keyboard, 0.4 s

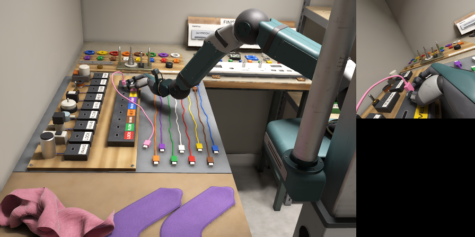R -164 563 1227, -94 34 0, -1 -3 100, 4, tips 21 35 124, 20 61 126, 7 45 63. Base. Camera 608, 3 49 87, 100 -6 0

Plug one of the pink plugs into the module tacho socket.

> d1 r4 s1 x4 thumb -2 -21 8 index 0 26 11
